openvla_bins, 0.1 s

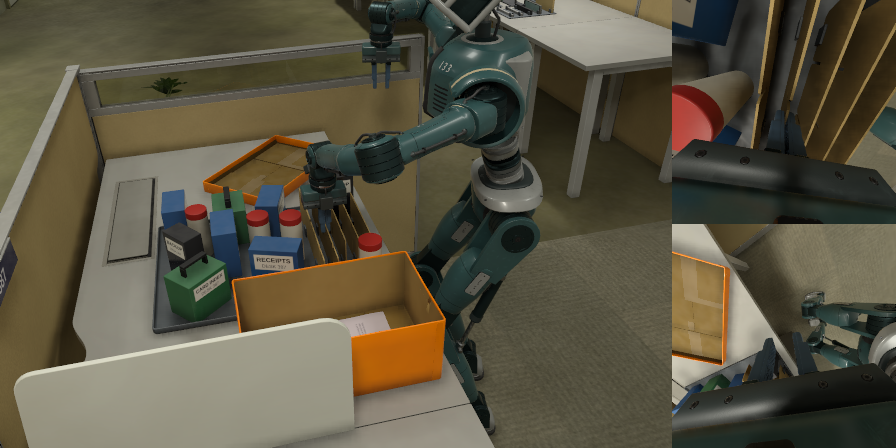R 136 -424 1848, 3 84 54, 100 0 -6, 26. L -28 7 1595, 4 84 54, 98 -14 16, 2. Base. Camera 949, -4 -85 -53

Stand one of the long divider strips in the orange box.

128 128 128 128 128 128 60 128 117 121 128 128 128 0 128 128 128
